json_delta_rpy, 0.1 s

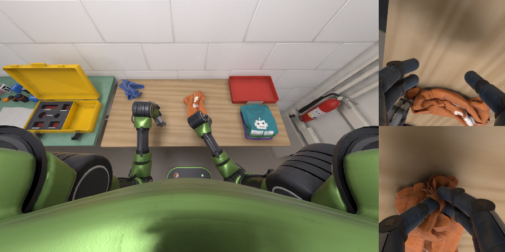R 432 -65 53, 17 18 -97, -30 95 12, 0, tips 0 -11 145, 12 2 147, -12 5 147. L 453 176 133, 1 -24 -97, 94 34 -8, 59, tips 0 39 146, 12 -37 146, -12 -38 146. Base. Head 0 66. Camera 92 0 839, 40 0 -91, 0 -100 0

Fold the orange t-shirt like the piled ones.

{"right": {"thumb": {"thumb_x": 0.0, "thumb_y": -13.0, "thumb_z": 4.0}, "index": {"index_x": 0.0, "index_y": 14.5, "index_z": 3.0}, "middle": {"middle_x": 0.0, "middle_y": 13.0, "middle_z": 3.0}}}
